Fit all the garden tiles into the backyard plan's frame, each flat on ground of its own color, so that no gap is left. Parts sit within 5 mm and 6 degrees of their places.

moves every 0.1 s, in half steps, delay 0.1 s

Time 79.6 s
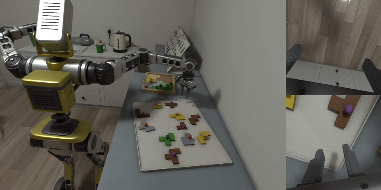C532 R570640474500600500435500576033e501584501 L347610558500600500400500510110e297566507

R521500388499526498500e550502450
R522502390499526498500
R522500390500526500500
R522498387500528500500
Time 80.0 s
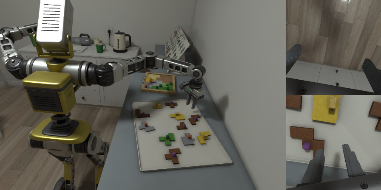C532 R574640450500600500452500588033e512585490 L346610558500600500400500509110e297567507

R521500388500528500500
R522502390498526501500
R522504390498526501500
R520508395499524498500
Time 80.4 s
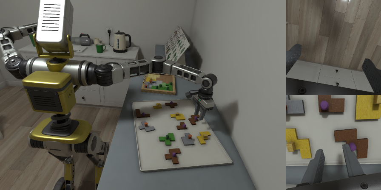C532 R579640425499600500471500596033e523585473 L346610558500600500400500509110e297566507

R517512406499522498500
R515514428499518498500
R511514453500512500500
R505512477500506500500
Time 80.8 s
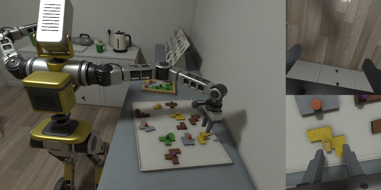C532 R583642406500600500486500599033e528586455 L347610558500600500400500509110e297566507

R502510492
hold
R500502500
hold
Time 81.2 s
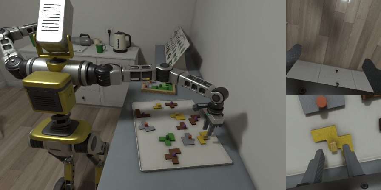C532 R583644404500600500488500599033e529587452 L346610558500600500400500509110e297566507

hold
R501510502
R503520501500498500500
R502526499
R500528500
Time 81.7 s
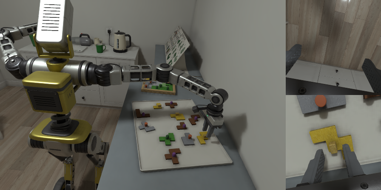C532 R584647404500600500487500599033e529587451 L347610558500600500400500509110e297566507

R500524500
R500518500
R500510500
hold
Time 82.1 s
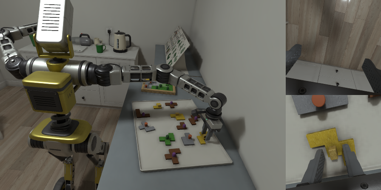C532 R584652404500600500487500599033e529588451 L347610558500600500400500509110e297566507

hold
R500500500500500500467
hold
hold
hold
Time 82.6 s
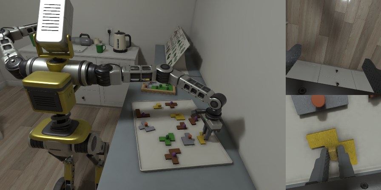C532 R583652404500600500487500599012e529588451 L347610558500600500400500509110e297566507

hold
hold
R500484500
R500468500
R499452503
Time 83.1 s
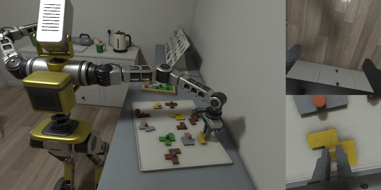C532 R584651404500600500487500599012e529588451 L347610558500600500400500509110e297566507

R496444509500498500500
R489450529502492499500
R481462552500488500500
R471480580500482500500
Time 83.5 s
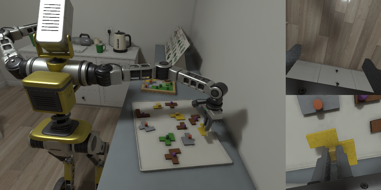C532 R582640407500600500484500599012e528586455 L347610558500600500400500509110e297566507

R462494601500476500500
R457500613499474503500
R456500615499474503500e447504602
R456500615501472502500
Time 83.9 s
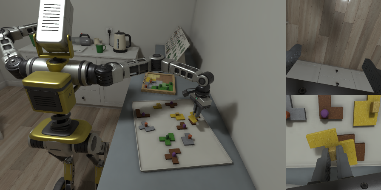C532 R573637431500600500466500594012e521584477 L346610558500600500400500509110e297566507

R457502617501472502500
R457502617500472500500
R456500615500474500500
R456500615501474502500
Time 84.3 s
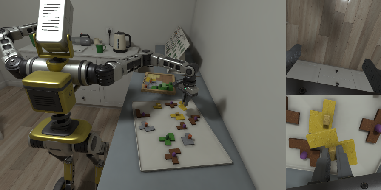C532 R565637454501600500449500586012e507584496 L347610558500600500400500509110e297566507

R456500615501472502500
R457500617500472500500
R456500615500474500500
R456500615501474502500
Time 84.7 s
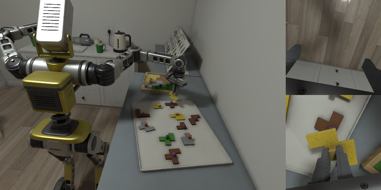C532 R554637482500600500430501572012e489584509 L347610558500600500400500509110e297566507

R459500616501472502500
R459500616500472500500
R456500615500474500500
R456500615500474500500
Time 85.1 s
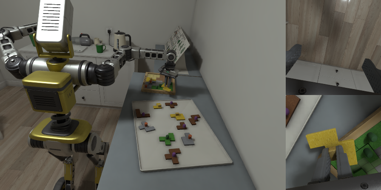C532 R544637508500600499417500556012e474585515 L347610558500600500400500509110e297566507

R457500617502472499500
R457500617503472501500
R456500615501474502500
R456500615500474500500
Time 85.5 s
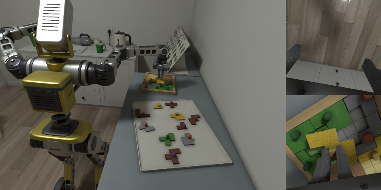C532 R535637534500600500407500537012e465585516 L346610558500600500400500510110e297566507

R458500614502474499500
R463500603502476499500
R469500588501478502500
R479506562501486502500
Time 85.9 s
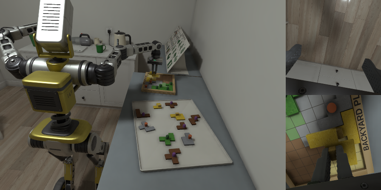C532 R525638557500600499402500519012e466585516 L346610558500600500400500509110e297566507

R489514538502492499500
R496522518502496499500
R500526504
R504526498
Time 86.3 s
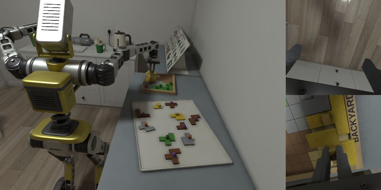C532 R523641565500600499401500513012e470587516 L346610558500600500400500509110e297566507

R502524499
R501520497
R499514498
R500506500
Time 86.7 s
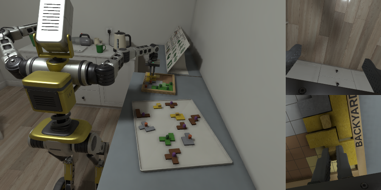C532 R523646564500600500401500513012e470589516 L347610558500600500400500509110e297566507

hold
hold
R501500502
R503502501
R503506501
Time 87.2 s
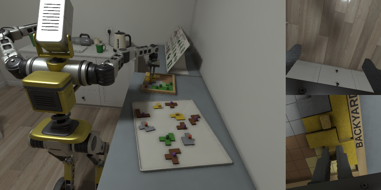C532 R523646565500600500401500513012e470590516 L347610558500600500400500509110e297566507

R500508500
R498510501
R497512499
hold
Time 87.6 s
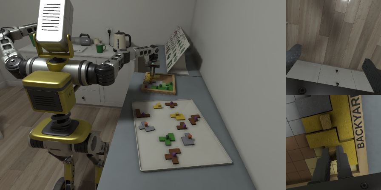C532 R523648565500600500401500513012e470591516 L347610558500600500400500509110e297566507

hold
hold
R500500500500500500510
R500500500500500500508
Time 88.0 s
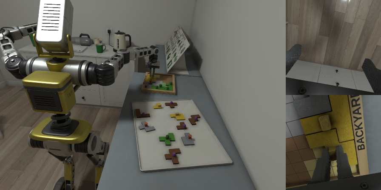C532 R523649565500600500401500513012e470591516 L347610558500600500400500509110e297566507

hold
hold
R500492500
R500478500
R500460500
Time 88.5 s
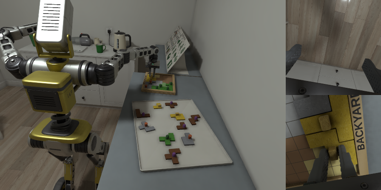C532 R523649565500600500401500513020e470591516 L347610558500600500400500509110e297566507

R500442500
R500440500
R500452500
R500472500
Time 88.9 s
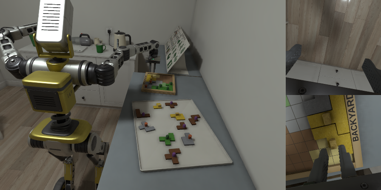C532 R523639565500600500401500513020e470585516 L347610558500600500400500509110e297566507

R500488500
R500498500
hold
hold
B504500500
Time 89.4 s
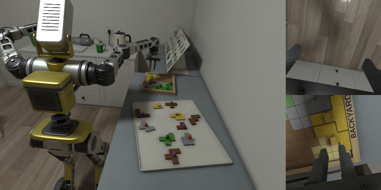C532 R523634565500600500401500513020e470583515 L347610558500600500400500509110e297566507

B515500500
B531500500
B545500500
B552500500
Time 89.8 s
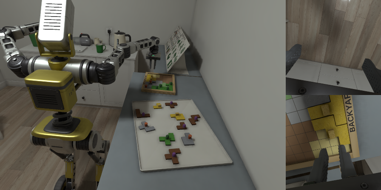C532 R524633571500600500401500513020e471583522 L347609564500600501400500510110e298566513

B553500500
B548500500
B538500500
B523500500
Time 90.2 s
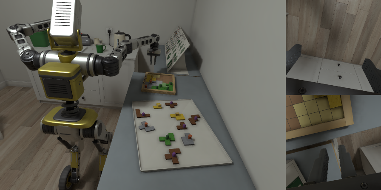C532 R525634591500600500401500513020e473583544 L349610585500600500400500509110e300566536

B508500500
hold
hold
hold
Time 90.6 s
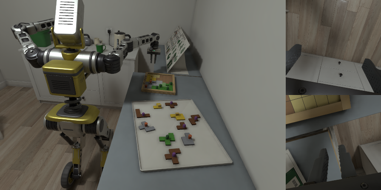C532 R526634600500600500401500513020e474583550 L350610593500600500400500509110e301566542

hold
hold
R499500487500504500514
R501502470500508500500
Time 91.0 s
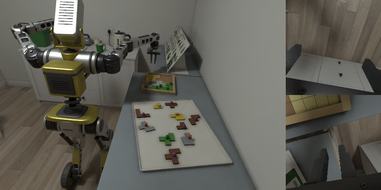C532 R526634599500600500401500513020e474583550 L350610593500600500400500509110e301566541

R501502444500516500500
R503502418500524500500
R503504398500528500500
R503506384498532501500
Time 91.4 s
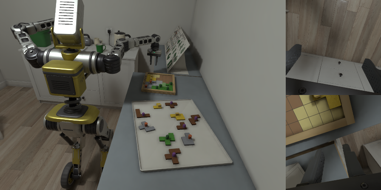C532 R527634588500600500403500525034e464583552 L350610593500600500400500509110e301566542

R503506377498534501500
R503506377497534499500
R503506377497534499500
R504506379498534501500
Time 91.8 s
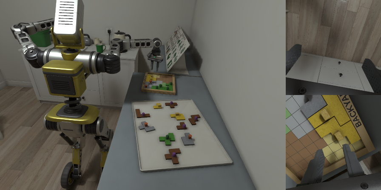C532 R527635562500600500412500548034e456584552 L350610593500600500400500509110e301566542

R506506378500536500500
R505508376500536500500
R503508377498534501500
R504506379498534501500
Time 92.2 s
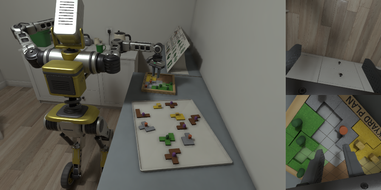C532 R528637539500600501426500567034e458585552 L350610593500600500400500510110e301566542

R504506379498534501500
R504506379498534501500
R504506379499534498500
R502506380499534498500
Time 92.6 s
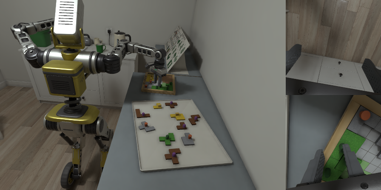C532 R529638508499600500448500585034e471585551 L350610593500600500400500509110e301566542

R502506380498534501500
R503508382498534501500
R505512392500530500500
R503516409500526500500
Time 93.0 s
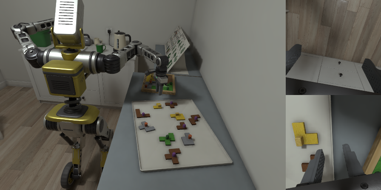C532 R530640485500600500469500595034e493585544 L350610593500600500400500509110e301566542

R501516436498518501500
R501514461497510499500
R502510483
R500508496500502500500
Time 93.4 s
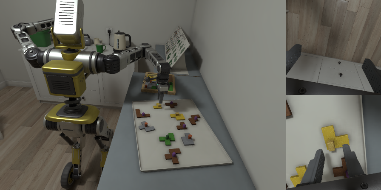C532 R530643467500600500486500599034e506586535 L350610593500600500400500509110e301566542

R500504500
hold
hold
R501510502
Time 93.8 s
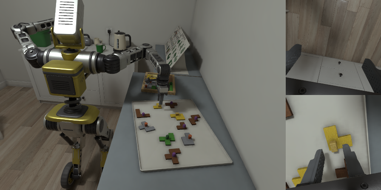C532 R530644466500600500487500599034e507586534 L350610593500600500400500509110e301566542

R504520503
R503526501
R502528499
R500524500
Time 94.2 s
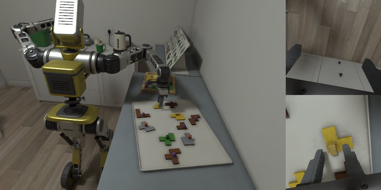C532 R531649467500600500487500599034e507587534 L350610593500600500400500509110e301566542

R500518500
hold
R500502500
hold
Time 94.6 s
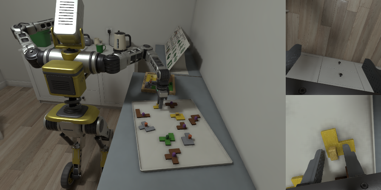C532 R531652466500600500487500599034e507588534 L350610593500600500400500509110e301566542

R500500500500500500466
hold
hold
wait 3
R500486500
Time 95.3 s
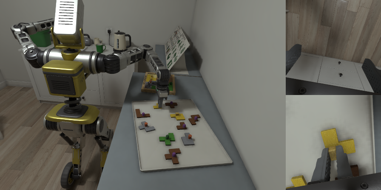C532 R531652466500600500487500599012e507588534 L350610593500600500400500509110e301566542

R500468500
R500452504500498500500
R500444512500496500500
R499450530500490500500
